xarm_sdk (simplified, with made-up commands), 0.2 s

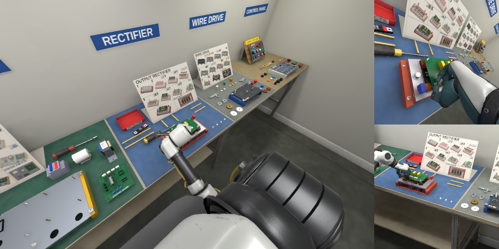R 422 -312 80, 6 -6 -100, 74 -66 9, 1, tips 17 35 107, 18 58 108, 6 44 74, -10 40 66, -21 39 59. Base. Head -39 48. Camera 51 -53 698, 52 -42 -74, -63 -77 0
arm.set_servo_cartesian([422.3, -312.3, 80.2, 174.9, 0.2, 48.4])
arm.set_gripper_position(9)
arm.move_thumb(16.8, 34.7, 106.6)
arm.move_index(18.3, 57.9, 107.8)
arm.move_middle(6.4, 43.6, 73.8)
arm.move_ring(-9.6, 40.0, 65.9)
arm.move_little(-21.3, 39.0, 59.4)
base.move(0.0, 0.0, 0.0)
head.move(-39.3, 48.0)

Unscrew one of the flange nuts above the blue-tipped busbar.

arm.set_servo_cartesian([422.6, -312.9, 79.8, 174.9, 0.2, 48.4])
arm.set_gripper_position(22)
arm.move_thumb(17.8, 32.7, 106.6)
arm.move_index(18.3, 56.9, 107.9)
arm.move_middle(6.4, 43.7, 74.0)
arm.move_ring(-9.6, 39.9, 65.5)
arm.move_little(-20.8, 39.0, 58.6)
base.move(0.1, 0.0, 0.0)
